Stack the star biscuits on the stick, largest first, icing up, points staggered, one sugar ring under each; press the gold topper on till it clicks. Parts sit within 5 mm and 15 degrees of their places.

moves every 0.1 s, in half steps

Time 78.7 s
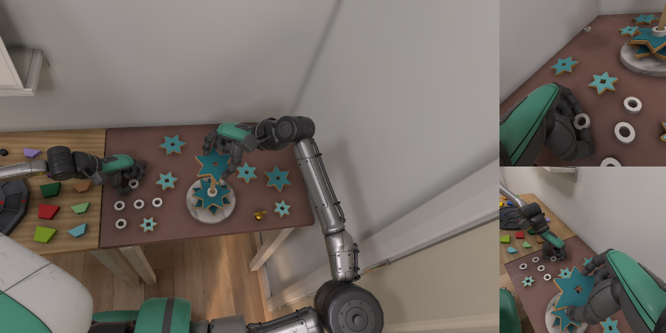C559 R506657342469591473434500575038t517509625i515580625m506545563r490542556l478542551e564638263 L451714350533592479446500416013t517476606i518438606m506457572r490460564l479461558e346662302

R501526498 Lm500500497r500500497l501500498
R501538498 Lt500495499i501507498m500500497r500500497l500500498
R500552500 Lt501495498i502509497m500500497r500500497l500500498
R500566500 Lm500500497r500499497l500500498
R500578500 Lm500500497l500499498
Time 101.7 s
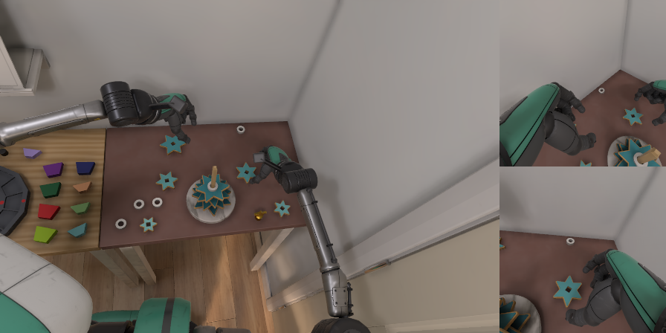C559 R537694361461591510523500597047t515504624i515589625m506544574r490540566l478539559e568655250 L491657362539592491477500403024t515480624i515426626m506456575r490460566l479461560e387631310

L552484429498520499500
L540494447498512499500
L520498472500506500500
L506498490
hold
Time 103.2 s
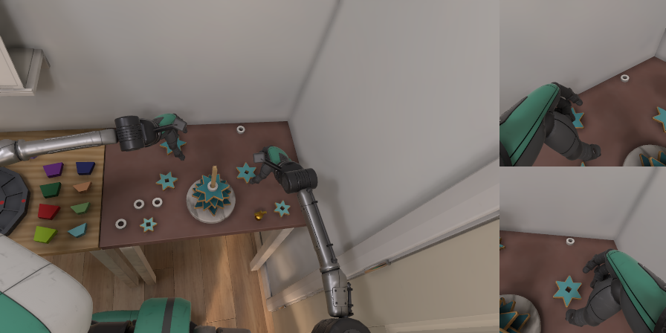C559 R537694361461591510523500597047t515504624i515589625m506544574r490540566l478539559e568655250 L481688375541591501505499400051t515499624i515408626m506456575r490460566l479461560e384642313

L454588561500470500500
L463570548500478500500
L475548532502486501500
L487524515
hold
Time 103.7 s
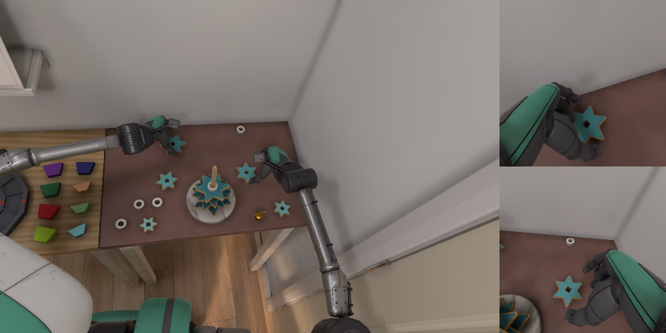C559 R537694361461591510523500597047t515504624i515589625m506544574r490540566l478539559e568655250 L473704386540591509522500402051t515499624i515408626m506456575r490460566l479461560e385650313

L500500500
hold
L500502500t500497500i500501500
L501514503500502500500t500491500i500506500
L502526504500504500500t500488500i500510500
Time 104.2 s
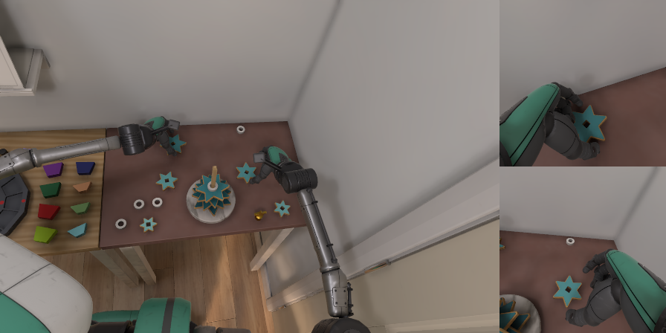C559 R537694361461591510523500597047t515504624i515589625m506544574r490540566l478539559e568655250 L473707387540591508521500402043t515493624i515412626m506456575r490460566l479461560e386651313

L501522503t500488500i500510500
Lt500490500i500510500
L501506498t500501500i500501500
Lt500497499i500506499m500500498r500500499l500500499
Lt501491499i501511499m500500497r500500497l500500497
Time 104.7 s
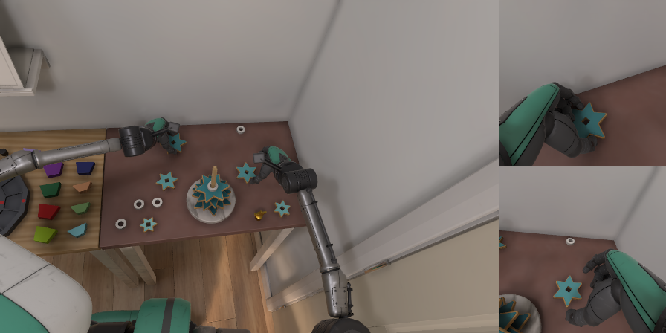C559 R537694361461591510523500597047t515504624i515589625m506544574r490540566l478539559e568655250 L473708387540591509520501402032t515485624i515419626m506456574r490460566l479461560e386652313

Lt501488498i501514498m500500497l501500497
Lm500500497r500500497
Lt501489498i501515498m500500497r500500497l501499498
Lm500500497l500500498
Lm500500497r500500497l500500498
L502500497m500500497r500500497l500500498
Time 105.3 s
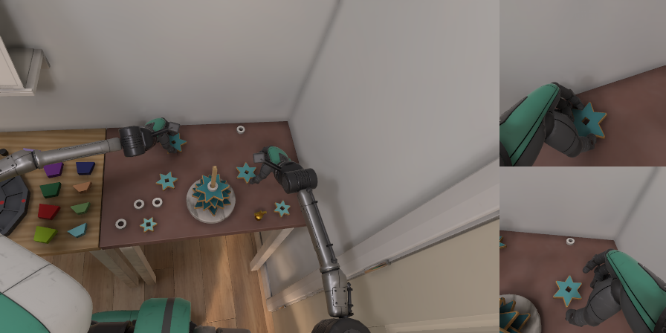C559 R537694361461591510523500597047t515504624i515589625m506544574r490540566l478539559e568655250 L473708388540591509520501402028t515482624i516421625m506456569r490460561l479460555e386652313

L502480497498502499500
L506452494498504499500m500500497r500499498l500499498
L513422482500512500500
L523402467500520500500
L528392459500526500500t500487498m500499498r499499499l500499499
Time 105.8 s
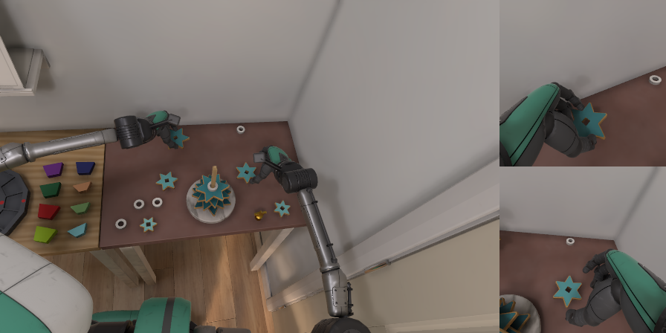C559 R537694361461591510523500597047t515504624i515589625m506544574r490540566l478539559e568655250 L476694384541591505512500401028t515483624i515422625m506456564r490459558l479459552e384645313

L531388453500528500500
L531388453500528500500
L534390453500528500500r500499499
L538396446500528500500
L543406437498528499500
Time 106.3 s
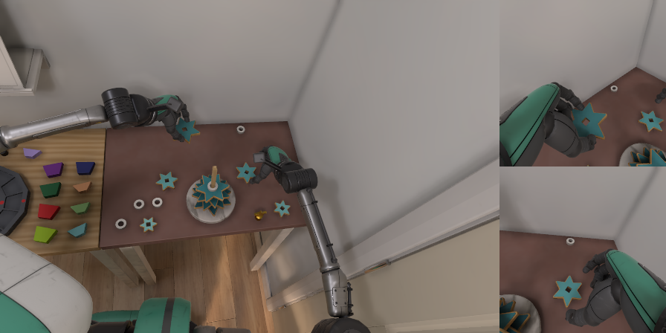C559 R537694361461591510523500597047t515504624i515589625m506544574r490540566l478539559e568655250 L485665370540591495487500401029t514482624i515422625m506455563r490458556l478458551e385634311

L552432426498528499500
L558460418500526500500
L551484428500520500500
L537494447500512500500
L521498471
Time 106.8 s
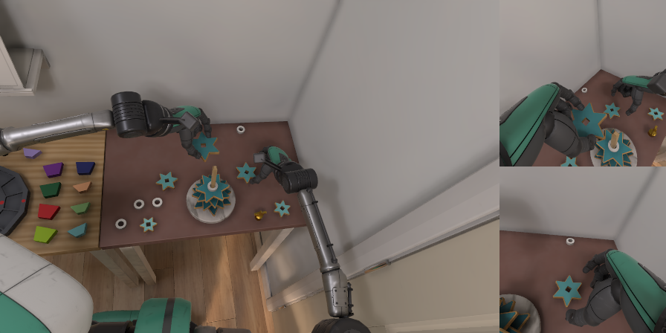C559 R537694361461591510523500597047t515504624i515589625m506544574r490540566l478539559e568655250 L497655353538591487468500405029t514482624i515422625m506455563r490458556l478458551e390629310

hold
hold
hold
L510500483e501480494
R500500500499502502500 L522502466e507470488
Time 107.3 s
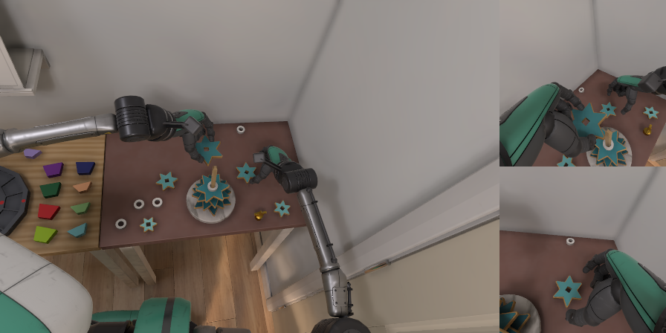C559 R537694362461591510523500597047t515504624i515589625m506544574r490540566l478539559e568655250 L500655349539591486467500405029t514482624i515422625m506455563r490458556l478458551e391628309

L525504461500498500500t502487498r500499499e515476490
R500500500500500500500 L521508468500496500500e511486493
R500500500 L515508478
L509506489
L503508495
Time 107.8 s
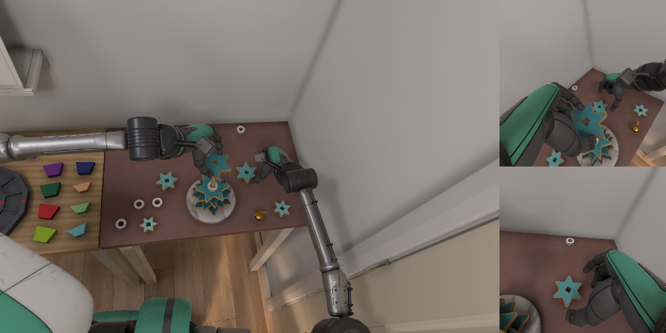C559 R537694362460591509524500597047t515504624i515589625m506544574r490540566l478539559e568656250 L505657342539591487469500405029t515482624i515422625m506455563r490457556l478458551e394624307

R498500499500502500500 L499512497
R496512502500506500500 L498518499
R492524507500514500500 L500526500
R486538513500522500500 L500538500
R481544517500524500500e499492509 L500550500e496528511
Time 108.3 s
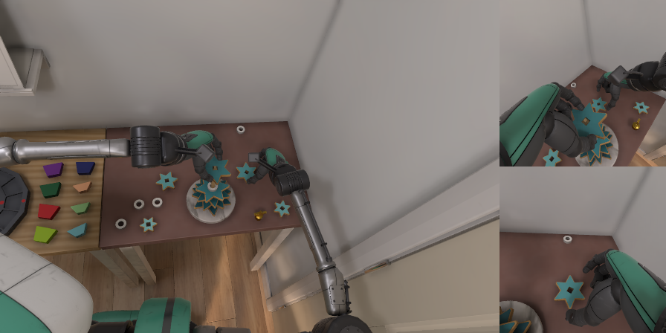C559 R536697363461591512531500595047t515504624i515589625m506544574r490540566l478539559e568655251 L505662342539591487469500405029t515482624i515422625m506455563r490457556l478458551e394626308

R480538514500520500500e498482520 L500562500e498536512
R484526512500512500500 L502568501
R492512507500506500500 L501562498
L499556497e499534509
L500538500501498498500e499536509
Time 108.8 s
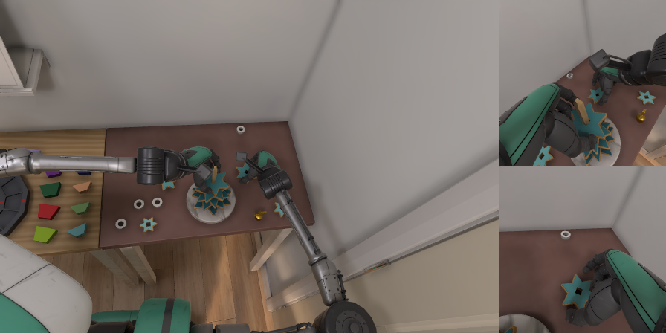C559 R533705366463591517543501590047t515504624i515589625m506544574r490540566l478539559e567652255 L505680342539591487469500405029t515482624i515422625m506455563r490457556l478458551e393635311

L500526500e499530506
L500512500500500500500
hold
hold
hold
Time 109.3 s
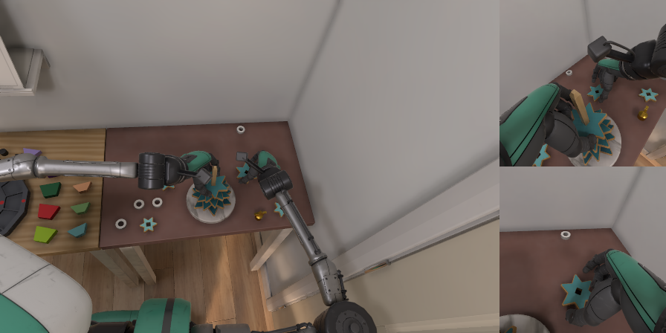C559 R533705366463591517543501590047t515504624i515589625m506544574r490540566l478539559e567651255 L505684342539591487469500405029t515483624i515422625m506455563r490457556l478458551e393639312

R500512500t500502500i500497500 Lt501490499i501510499
R500524500t500508500i500492500 L500498500t500497500i500503500
R501522498501500498500t500512500i500488500 L500496500t500501500i500499500
R501510498t500511500i500488500 L500494500t500501500i500499500
R501506498500500500500t500510500i500489500 L500490500t500501500i500498500
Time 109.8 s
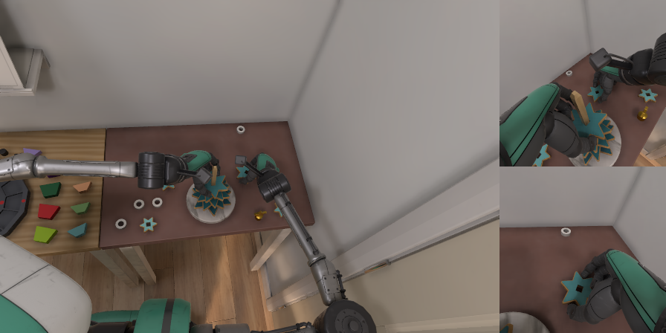C559 R533708366463591518543500590032t516513625i515576625m506544574r490540566l478539559e567651255 L505683342539591487469500405032t515484624i515420625m506455563r490457556l478458551e393639312

Rt499510500i500495500 L497488501t500502500i500498500
Rt499500500 L485482505t500506500i500495500m500500502r500501501l500501501
Rt499504499i501493499m500500498r500501498l500500499 L471476511i500496500m500501506r500501502l500501504
Rt499509498i501488497m500500497r500500497l501500497 L451476518i500498500m500502507r500502506l500501503
Rt499512498i501487497m500500497r500500497 L441482519m500501507r500501504l501502503
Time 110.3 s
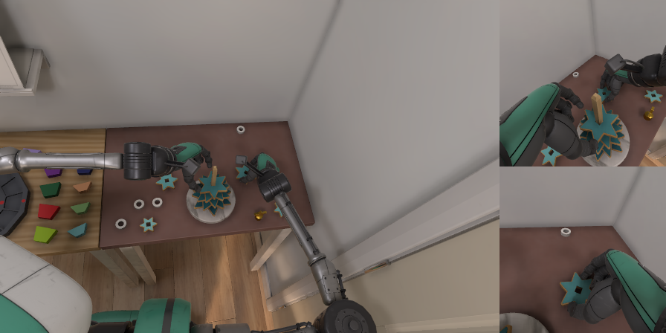C559 R533708366463591518543500590027t516515624i515571625m506544572r490540564l479539557e567651255 L497678344539591488469500405039t515490624i515416625m506457569r490459560l478460554e387637312

Rt499514498i501487498m500500497r500500497l501501497 L448488519m500500505r500502504l501502503
Ri501488498m500500497r500500497 L464490514m500499504r500502503l501501503
Rm500500497r500500497l500500498 L483494506r500501503
Rm500500497r500500497l500500498 Lm500500501r500500502l500500502
hold
Rm500500497r500501497l500501498 Lr500499502
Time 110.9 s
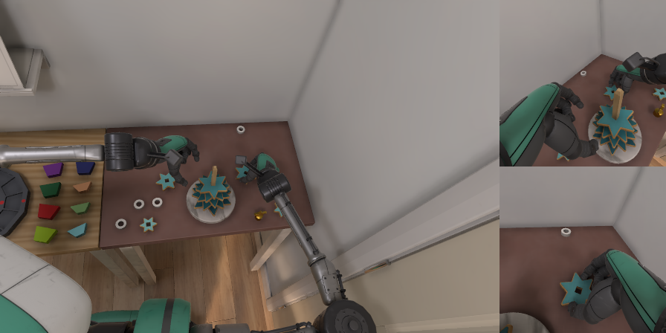C559 R533708366463591518543500591027t516515624i515571625m506544567r490540559l479540553e567651255 L491676347539591487469500405039t515491624i515416625m506456574r490461565l478461559e379637312

Ll500499501
Rm500500497l500501498 Lt500502501i500497501
Lt500509501i500490501
Rm500501498r500501499l500501499 Lt500516500i500483499
Lt500518498i500484497
Li500489498
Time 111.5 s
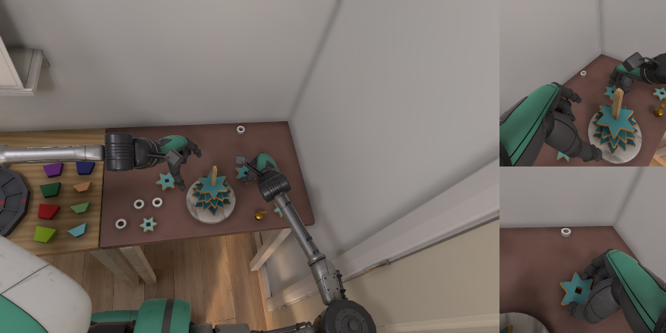C559 R533708366463591518543500591027t516515624i515571625m506545563r490542556l478542551e567651255 L491676347539591487469500405063t515506624i515399625m506456574r490460566l478461560e379636312

Rr500502499
hold
hold
hold
R499480497500498500500 L487506499500498500500t500493501i500508502
R498452496500494500500 L471512498502496501500t500488501i500514502
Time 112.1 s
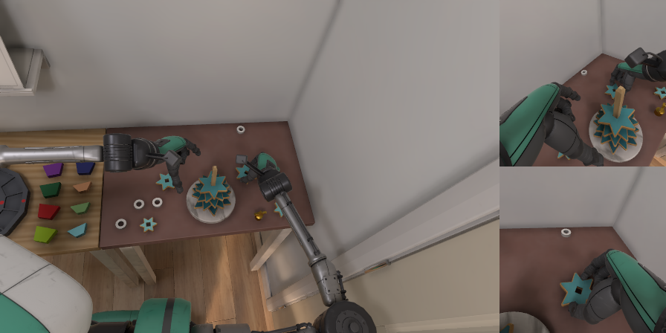C559 R533705366463591517542500591027t515516624i515571625m506545563r490543556l478542551e567652255 L489677346539591488470500405065t515508624i515399625m506456574r490460566l478461560e378637311

R487420490500482500500 L460514498502494501500t500486500i500517497
R477404480500472500500 L453516494500492500500t500488494i500513492
R474404476500468500500 L444524493500490500500t500488488i500511485
R475416479500470500500 L438530492500490500500t501489484i501511486
R481438485500478500500 L440538489499488502500t501492489i501503492
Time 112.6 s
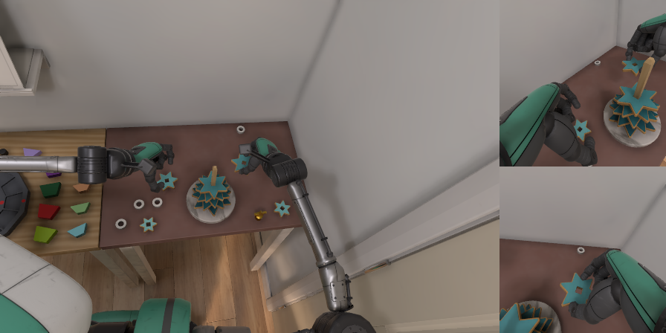C559 R527683361460591508519499598027t515516624i515571625m506545563r490543556l478542551e567652252 L475683345540591492478501402032t516486610i516423609m506456574r490460566l478461560e366638310

R488458489500484500500 L443548483499488502500t501494494i501503497
R496480495t502514498 L449554480501488503500t500497498i500501499
R498494499 L453556478501488503500t500496499i501504498m500500498r500500498l501500498
L463558476499488502500t500498499i500501500m500500501r499500500l501500500
L470560476499488502500t500500499m500500501r500500501
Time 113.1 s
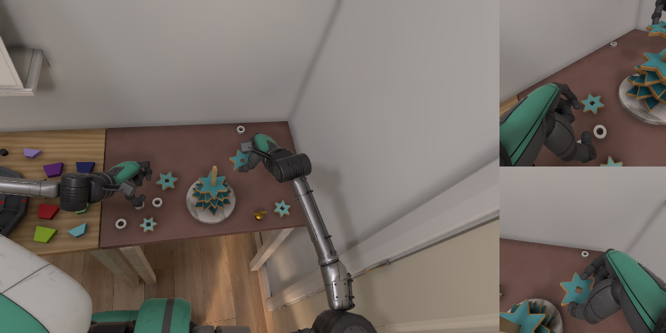C559 R526679360460591506514499599027t516516624i515571625m506545563r490543556l478542551e567652253 L463696340540592495488500401025t516481607i517425607m506456573r490460565l479461559e356644307

L475552479500490500500t500501500r500500501
L480544479500494500500
L482536483499496502500e492510498
L486528488499496502500
L492514493
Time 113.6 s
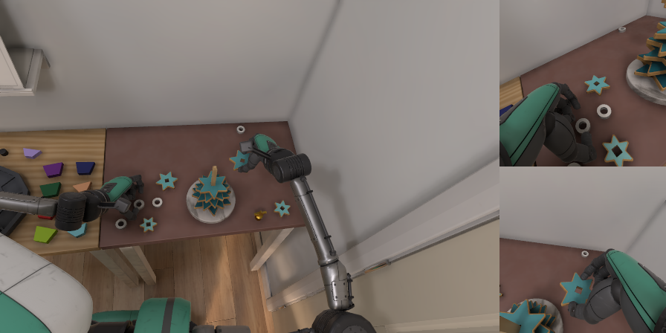C559 R526679360460591506514499599027t516516624i515571625m506545563r490543556l478542551e567652253 L458708335539592498495500400026t516482607i516424608m506456574r490460566l479461560e352649306

hold
R501498498
hold
L500504500t500497500i500503500
L499518497t501492500i501508500
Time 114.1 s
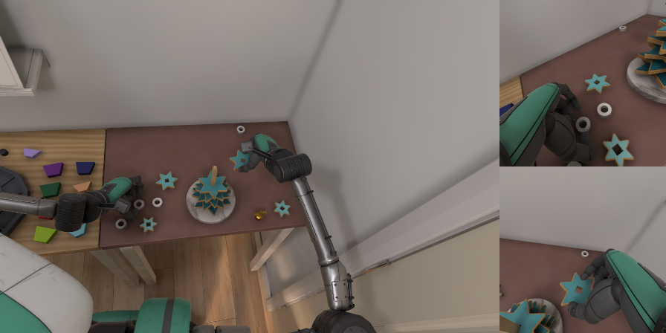C559 R526679360460591506514499599027t516516624i515571625m506545563r490543556l478542551e567652253 L457709335539592498495500400025t516481607i516425608m506456574r490460566l479461560e352649306

L499532497502498501500t501488500i501512500
L499526497i501511500
L498512499i501505500
Lt499505499i500501499
Lt499503498i500503498m500500498r500500498l500500499
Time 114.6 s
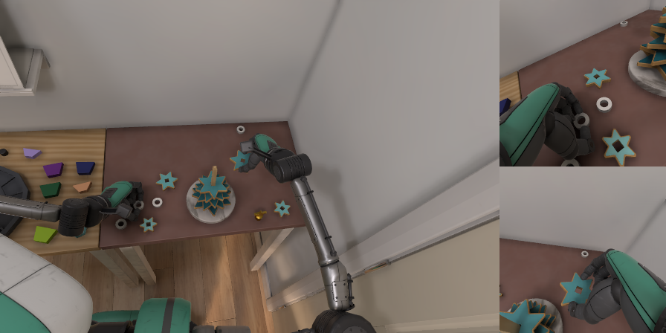C559 R526679359460591506514499599027t516516624i515571625m506545563r490543556l478542551e567652253 L457713334539592499495501400011t517472607i518435608m506456574r490460566l479461560e353652306

L500502500t500500498i501505497m500500497r500500497l500500497
Lt501497499i501505498m500500497r500500497
Lt501494499i501506498m500500497r500500497l501500497
Li501507499m500500497r500500497
Lt499495498i501508498m500500497r500500497l501499498
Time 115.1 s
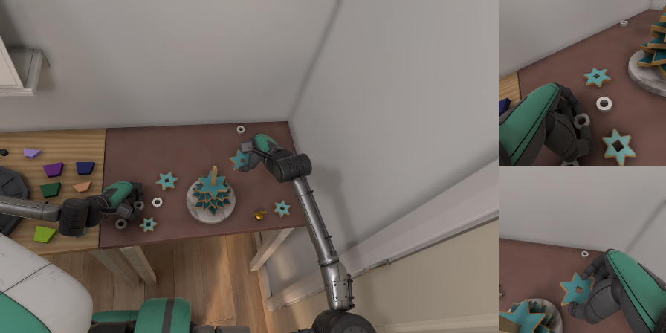C559 R526679359460591506514499599027t516516624i515571625m506545563r490543556l478542551e567652253 L457713334539592499495501400010t518472607i518437608m506456569r490460561l479460555e353652306

Lm500500497r500500497l500500498
L500498500m500500497l500500498
L503482499m500500497r500499497l500500498
L509460501
L529438505m500499497l500499498
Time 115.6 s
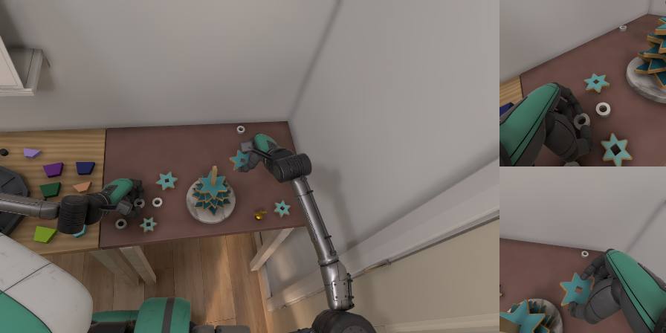C559 R526679360460591506514499599027t516516624i515571625m506545563r490543556l478542551e567652253 L459708335539592499495501400010t518472607i518437608m506456565r490459557l479460552e353650307

L551426511
L567418515498500499500i502509496r499499499l500499499
L573416517
L573414517499502497500
L573414517r500498499l500499500
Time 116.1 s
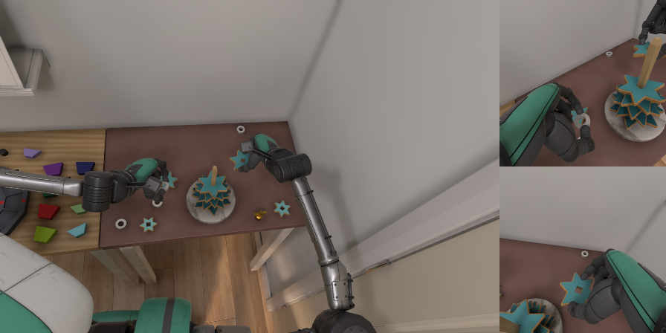C559 R526679360460591506514499599027t516516624i515571625m506545563r490543556l478542551e567652253 L477686339540592498495500400010t518472607i518437608m506455563r490458556l478459551e368640311

L573414517
L576414516501500498500
L573416517
L567422515
L551438511499500497500e555460485
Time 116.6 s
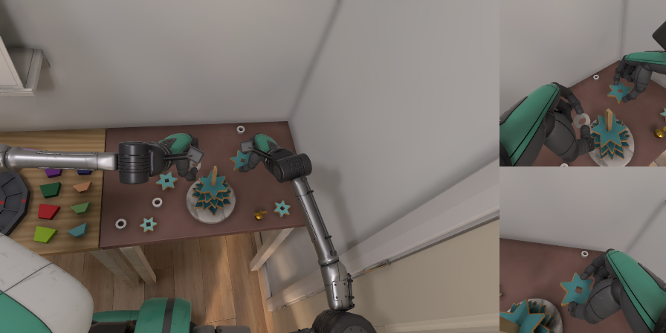C559 R526679360460591506514499599027t516516624i515571625m506545563r490543556l478542551e567652253 L496664344540592498495500400010t518472607i518437608m506455563r490457556l478458551e388631310

L538456506e537460484
L519474504e519474488
L506492501
hold
Rt500513498 L500498500501500498500
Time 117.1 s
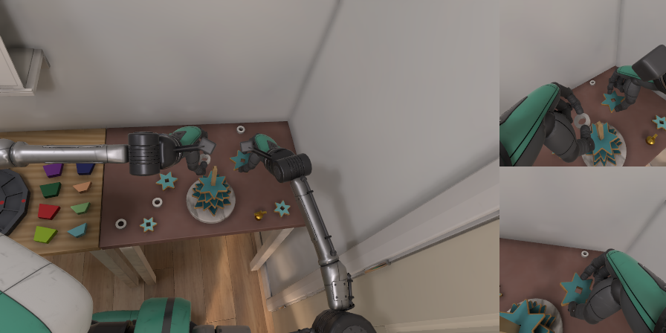C559 R526679360460591506514499599027t516516624i515571625m506545563r490543556l478542551e567652253 L500660345541591498495500400010t518472607i518437608m506455563r490457556l478458551e394626308

hold
L501500498
L512502495
Rt500511499i502490498 L523502492
Rt500507499i501494499 L526504492
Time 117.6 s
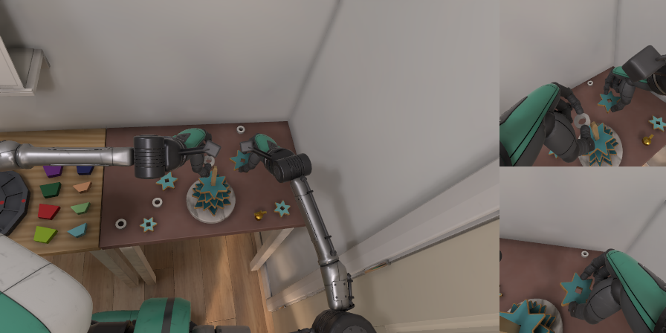C559 R526679360460591506514499599027t515516624i515571625m506545563r490543556l478542551e567652253 L503660344541591498495500400010t518472607i518437608m506455563r490457556l478458551e396626308

Ri501495499m500500501r500499501l501500501 L522506490
Rt500508499i501493499 L516506493
Rt500509499i501491498 L509506496
Rt500510499i501490498r499501500 L503508499
Rt501512499i501488498l500500499 L500512500
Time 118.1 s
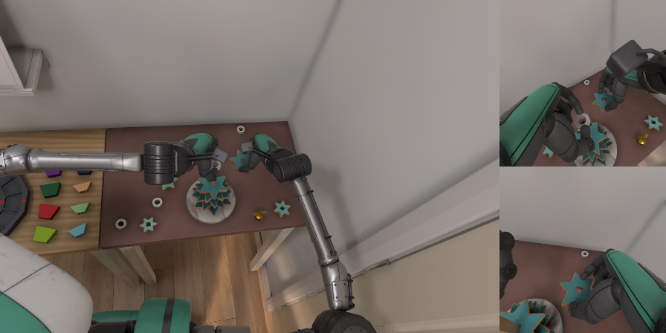C559 R526679360460591506514499599027t515516624i515572625m506545563r490543557l479542552e567652253 L506662342542591498495501400010t518472607i518437608m506455563r490457556l478458551e399626307

Rt501513499i501488498m500500499r500501499 L500518500
Rt501513498r500500499 L500524500
Rt501511499i502489498 L501534498
Rt501506499i502493499 L500546500
Rt501505499i501494499m500500501r500500501l500500501 L500558500
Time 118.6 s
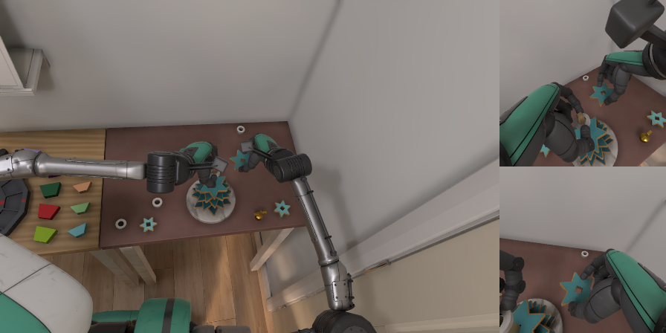C559 R526679360460591506514499599027t515516624i515572625m506545563r490543556l478542551e567652253 L507670342541591498495501400010t518472607i518437608m506455563r490457556l478458551e399629308

Rm500500502r500499502 L500562500
Rl501499502 L498558499e499532509
Rt500508500i501493499 L498546499e499542511
Rt500510499i501491498r500500499l501500500 L500534500e500534507
Rt500511499i501490498m500500499r500501499l500501499 L500524500e502520504
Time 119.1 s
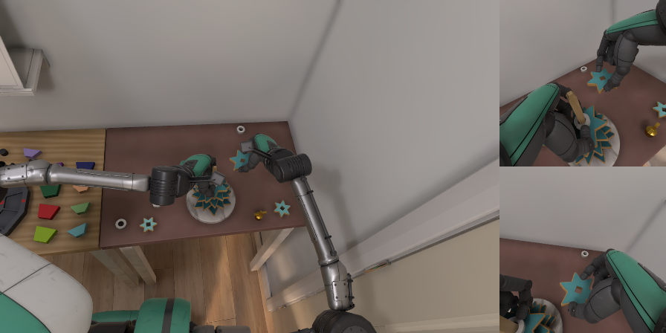C559 R526679360460591506514499599027t516516624i515572625m506545564r490542557l479541552e567652253 L507685342541591498495500400010t518472607i518437608m506455563r490457556l478458551e399638311

Rt501512499i501489498r500501498 L500510500
Rt501513498i501488497
Rt501511498i501490498m500500499l500500499
Rt500507499i501494499
R498496499t500505499i501495499m500500501r500500501l500500501 Lt499498499i501507496
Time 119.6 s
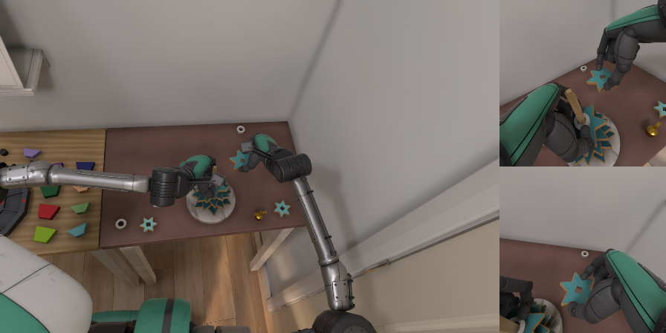C559 R526679360460591506514499599027t516516624i515572625m506545563r490543556l478542551e567652253 L506685342541591498495501400010t518472607i518437608m506455563r490457556l478458551e399639311

R495482497498494499500m500500502r500499502 L500498500t499499499i500503499
R489462491498486499500t500507499i501493499l501499501 L500496500t500501500i500499500
R481438485498478499500t501509499i501492499
R475420479500472500500t501510499i501491498m500500499r500501499l501500499 L498494499t500502500i500498500
R468412472500470500500t501511499i501489498l500501499 L498490499t500503500i500498500
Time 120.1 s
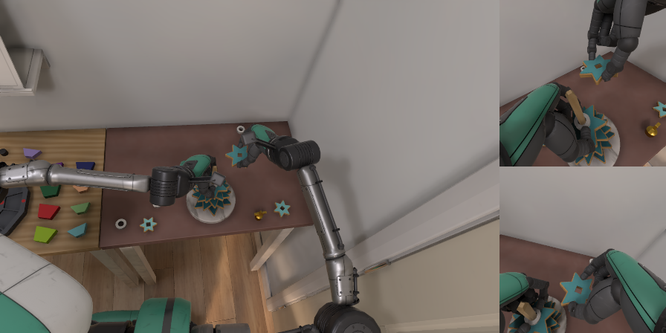C559 R521665356460591499497500600027t516516624i515572625m506545564r490543557l479541552e567648255 L506684342541591498495501400013t518474607i518435609m506455563r490457556l478458551e399639311

R462418466500470500500t501512499i502488498m500500498r500501498 L496486500t499506499i499493499m500500502r500501501l500501501
R462446466497476501500t501513499 L477478500t498509500i499490499m500501506r500500503l500500503
R465474468497484501500 L453478501500498500500t499506500r500501505l500501504
R479492481t500511499i501490498 L430506497500486500500i499496500m500500506r500503505l501502506
R492498493t500506499i500493499 L416540489499470502500m500500506r500502505
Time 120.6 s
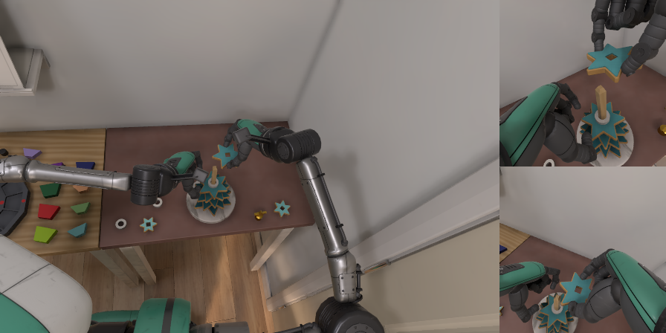C559 R514655348461592492481501598027t516516625i515572625m506545563r490543556l478542551e567644256 L495683342542591501502501400026t516482607i517425608m506456570r490459562l478460557e391636311

Rt500505499i500495499m500500501r500500501 L412568484499460502500r500501504l500500502
Rm500500502r500499502l501499501 L416584482498454503500r500500502l500500502
L419588481498452503500r500500502
Rm500500502l501499502 L425582482500456504500
Rt501507499i501493499l500500501 L442566485498468503500l501501501
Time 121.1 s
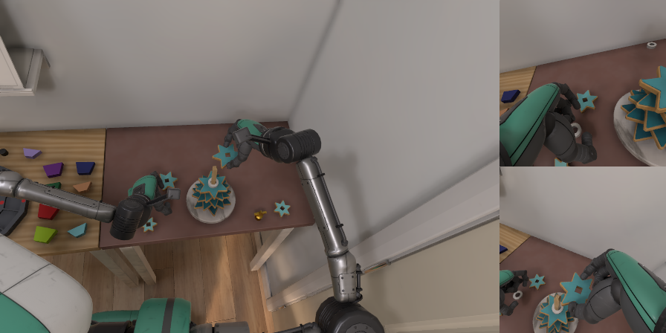C559 R514655348460591492481501598028t516516624i515572625m506545565r490542558l479541553e567644256 L473704338537592516540500408026t516482607i517425608m506456574r490460565l478460559e383642313

Rt501509499i501492498m500500499 L461548492499480502500r500500501
Rt500510499i501490498r499501499l500501499 L481526496
Rt500511499i501489498m500500498r499501498
Rt500512499i501488498l500501498
Rt501513498
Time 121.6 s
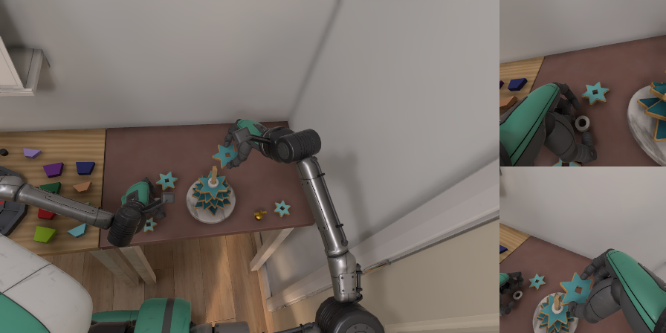C559 R514655348460591492481501598027t516516624i515572625m506545563r490543556l478542551e567644256 L470709337535592518546500411026t516482607i517425608m506456574r490460566l479461560e382644313

R498498496t500509499i501492499 L498502499t500497500i500503500
R486498488502500501500t500505499i501495499 L497516501499500502500t501491500i501508500
R476500477m500500501r500500501l501499501 L497530501t501488499i501512500
R473502475503500499500m500500502r500499502l501499502 L499524502i501511500
R476502477t500507499i501494499 L500510500i500505500
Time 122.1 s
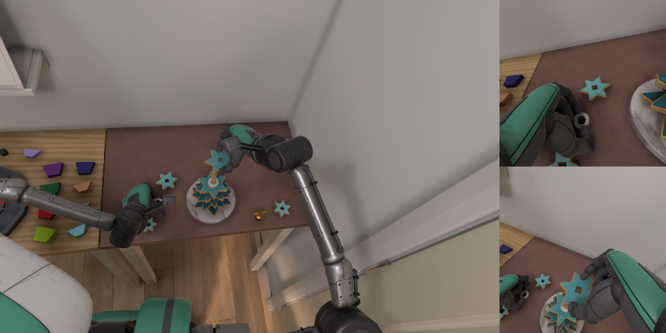C559 R509655344460592493481499598028t516515624i515572625m506545565r490542558l478541552e567646255 L469713338534592518546500411011t517472606i517435608m507456574r490460566l479461560e382646313

R482502483t500508499i501493499 L500502500t499506500i500501499
R489504491499498502500t500509499i501491498m500500499r500501499l500500499 Lt499505499i501503497m500500499r500500498l500500498
R495508497t500511499i501490498r500501498 L500502500t499501499i501505497m500500497r500500497
R498512499t501512499i502489498m500500498 Lt500495498i501508497r500500497l501500497
R501520498t501513499i502488498l500501499 Li501506499m500500497r500500497
